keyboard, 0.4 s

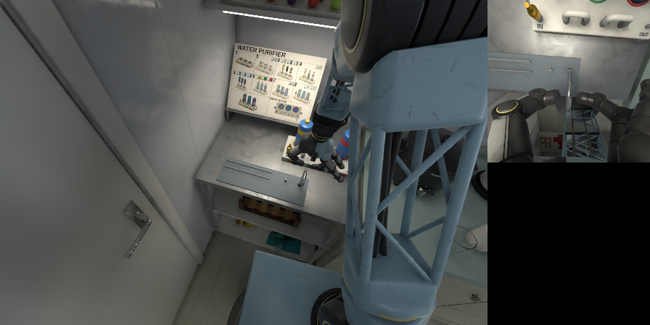R 247 708 500, 0 100 3, 95 1 -31, 26, tips 0 -26 158, 30 124 157, 0 24 160, -30 124 157. Base. Camera 1673, 0 81 59, 100 0 0

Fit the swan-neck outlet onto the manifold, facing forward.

> d4 f13 w1 e1 x1
